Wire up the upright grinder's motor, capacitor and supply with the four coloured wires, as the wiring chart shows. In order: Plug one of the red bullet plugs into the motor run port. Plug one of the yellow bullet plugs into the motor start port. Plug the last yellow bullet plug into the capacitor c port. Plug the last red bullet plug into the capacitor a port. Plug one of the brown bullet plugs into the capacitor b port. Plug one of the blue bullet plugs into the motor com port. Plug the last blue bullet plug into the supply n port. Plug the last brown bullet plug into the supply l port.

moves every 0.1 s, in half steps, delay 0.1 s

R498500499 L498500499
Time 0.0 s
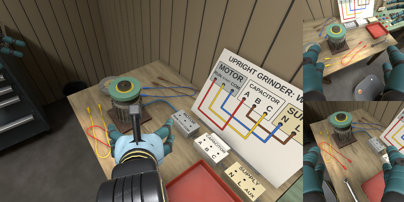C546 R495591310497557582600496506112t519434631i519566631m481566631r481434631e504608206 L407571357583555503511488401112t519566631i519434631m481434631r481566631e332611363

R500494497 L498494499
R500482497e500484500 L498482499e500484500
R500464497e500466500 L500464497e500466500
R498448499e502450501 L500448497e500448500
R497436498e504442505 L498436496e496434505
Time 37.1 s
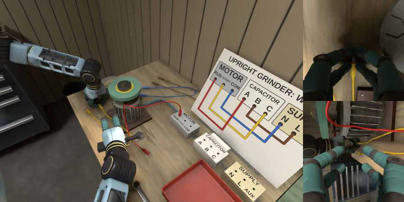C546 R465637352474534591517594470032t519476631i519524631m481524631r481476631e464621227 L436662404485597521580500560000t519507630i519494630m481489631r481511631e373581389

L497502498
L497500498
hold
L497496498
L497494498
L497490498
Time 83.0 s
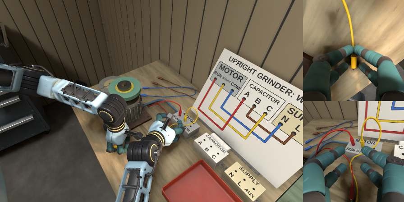C546 R518641355543545579582517445027t519478631i519521631m481521631r481479631e477619238 L470661344498600501467500406000t518507631i519493630m481482631r481518631e400601370

L505496496
L505504496
L502510497
L500512497
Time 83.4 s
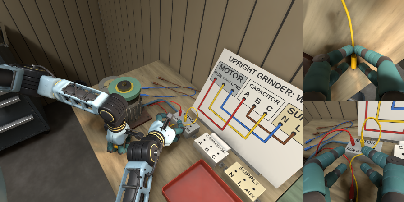C546 R519641355543545579582517445027t519478631i519521631m481521631r481479631e477619238 L471662344497600501467500406000t518507631i519493630m481482631r481518631e401602370

L498510499
L498506499
hold
hold
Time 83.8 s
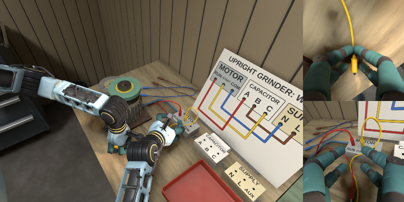C546 R518641355543545579582517445027t519478631i519521631m481521631r481479631e477619238 L471663344498600501467500406000t518507631i519493630m481482631r481518631e401602369

Lm500508500r500492500
Lm500516494r500484494
Lt500499500m500516494r500484494
Lm500516493r500484493
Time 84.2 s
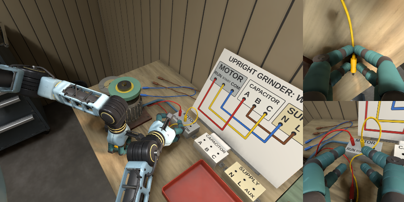C546 R518641355543545579582517445027t519478631i519521631m481521631r481479631e477619238 L471663344498600501467500406000t518507631i519493630m481489630r481512630e401602369

Lt500498500m500516493r500484493
hold
hold
Lt501499499
hold
hold
Lt499500500
Li500502499
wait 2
L498498499i500501500
L498494499t501500500
L498488499
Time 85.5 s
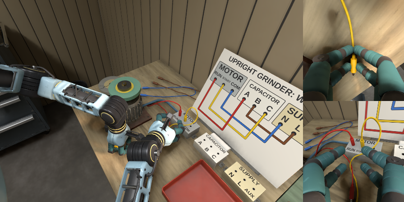C546 R518641355543545579582517445027t519478631i519521631m481521631r481479631e477619238 L471663344498600501467500406000t518507631i519492631m481489630r481512630e401602369

L500482500
L501474498
L501470498t499500500
L504468498e509488509
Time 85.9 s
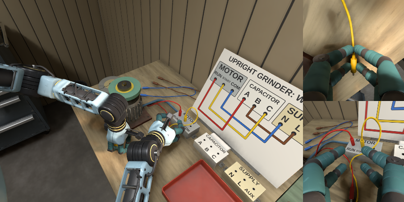C546 R518641355543545579582517445027t519478631i519521631m481521631r481479631e477619238 L471659343498600501467500406000t519507631i519493631m481489630r481512630e401601370

L504472498e510488507
hold
L500490497
L498496499
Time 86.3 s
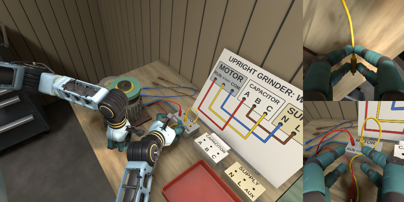C546 R519641355543545579582517445027t519478631i519521631m481521631r481479631e477619238 L472656343498600501467500406000t518507631i519493631m481489630r481512630e402600371

hold
hold
R503496482503498510500 L504486498
R504492464508496520500 L510470497
R502484442510492537500 L517448493500498497500
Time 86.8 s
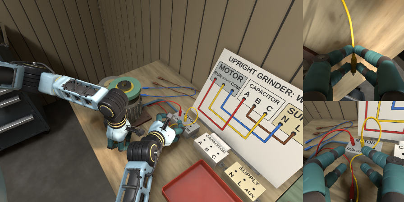C546 R519641354541545579582520446027t519478631i519521631m481521631r481479631e478618235 L472655343498600501467500406000t518507631i519493631m481489630r481512630e403599371

R494480429514488549500 L524432490499498494500
R484476427514486559500 L527420490497494488500
R473476429512486565500 L527418493494490478500
R466476434507486569500 L522430496491488469500
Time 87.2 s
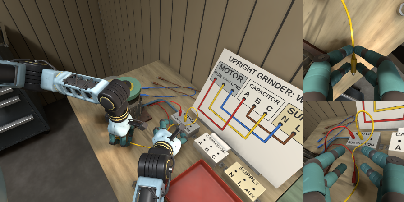C546 R517638343523548585575546453027t519478631i519522631m481521631r481479631e487612220 L477643342502600500469501405000t518507631i519493631m481489630r481512630e405597372

R460478439503486571500e563432432 L516448499490486463500
R454478447500486572500 L512470501488484462500
R451480452497486572500 L509488501486484461500e442512515
R445480460494486570500 L506504502486486465500
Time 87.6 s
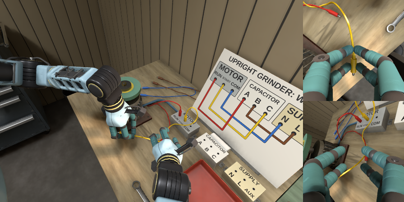C546 R510635333497551586554574459027t519478631i519522631m481521631r481479631e496602210 L480635342523597495477500403000t518507631i519493631m481489630r481512630e398598375

R442482468493486569500 L503514502488488469500
R441486482490486562500 L504518501491492479500
R446492496490488552500 L503520500494494484500
R455498512493490534500 L503514500
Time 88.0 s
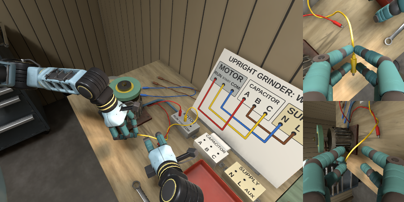C546 R500632328472548583526587458027t519478631i519522631m481521631r481479631e497600209 L482637342539592491483497401000t518507631i519493631m481489630r481512630e390601375

R466504517496494519500
R477504515 L498502499500500497500
hold
hold
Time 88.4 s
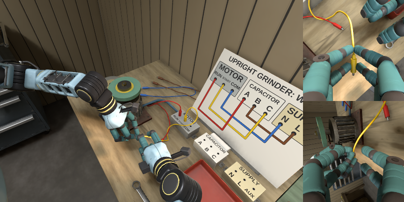C546 R495633330463547580517588456027t519478631i519522631m481521631r481479631e497602212 L483638342542590490484497401000t518507631i519493631m481489630r481512630e389601375

hold
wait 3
R499500502
hold
hold
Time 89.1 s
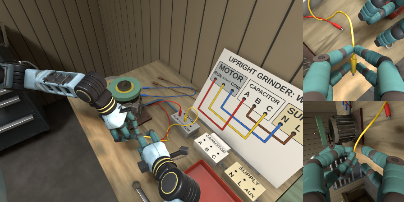C546 R495633331463547580517588456027t519478631i519522631m481521631r481479631e497602212 L483638342542590490484497401000t518507631i519493631m481489630r481512630e389601375

hold
Lt500509500i500491500
Lt500517501
Lt500525503i500483504
Lt500531503i500483504
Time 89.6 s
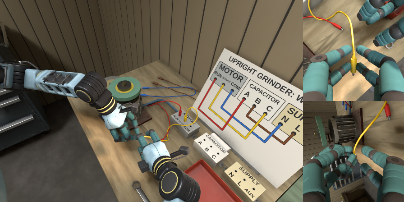C546 R495633331463547580517588456027t519478631i519522631m481521631r481479631e497602212 L483638342542590490484497401018t518519632i519486631m481489630r481512630e389601375

Lt500530500i500482503
Lt500522497i500482501
Li500483500
Li500484499
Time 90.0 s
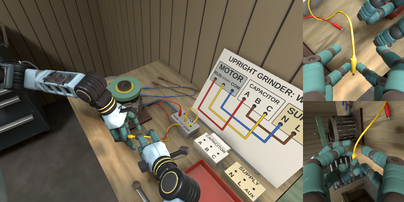C546 R495633331463547580517588456027t519478631i519522631m481521631r481479631e497602212 L483638342542590490484497401072t518553632i519465635m481489630r481512630e389601375

Li500486498
hold
hold
R489508512
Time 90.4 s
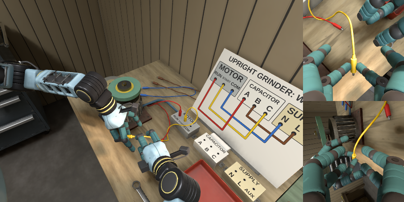C546 R495633331463547580517588456027t519478631i519522631m481521631r481479631e497602212 L483638342542590490484497401089t518555631i519450633m481489630r481512630e389601375

R482518524
R476524537
R475524539
R478522538
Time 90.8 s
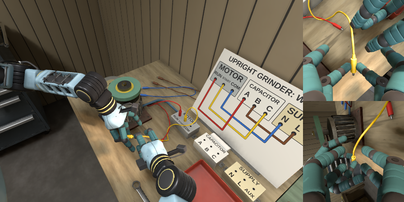C546 R492636335463546580517589457027t519478631i519522631m481521631r481479631e496605217 L483638342542590490484497401091t518555631i519449633m481489630r481512630e389601375

R480522535
R483518530
R486512522
R491506513
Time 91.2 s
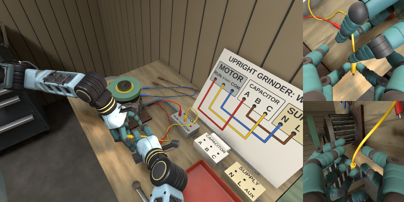C546 R489640341463546580517589457027t519478631i519522631m481521631r481479631e494608222 L483638342542590490484497401091t518555631i519449633m481489630r481512630e389601375

hold
hold
hold
Rm500493500r500508500
Rm500484494r500516494
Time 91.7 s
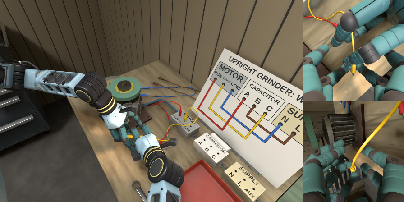C546 R489640342463547580517588456027t519478631i519522631m481521631r481479631e494609223 L483638342542590490484497401091t518555631i519449633m481489630r481512630e389601375

Rm500484494r500516494
Rm500484493r500516493
Rm500485492r500515492
Rm500485492r500515492
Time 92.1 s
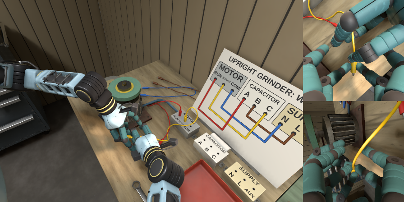C546 R489640342463547580517588456027t519478631i519522631m481509627r481491627e494609223 L483638342542590490484497401091t518555631i519449633m481489630r481512630e389601375

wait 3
Lt500488500i500506498m500497501r500502501
L497496500i500507498
L493484503t500488500i500507499m500498501
L489472502500502500500t500488500i500510499
